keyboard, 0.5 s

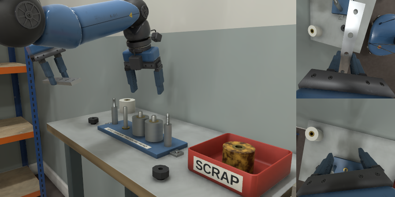R -5 126 749, 14 95 27, 90 -1 -43, 78. L -281 98 783, 28 95 13, -72 30 -62, 32. Base. Camera 239, 0 21 98, 100 1 0

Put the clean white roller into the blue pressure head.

R> a59 f2 w103 i2 q11 L> x32
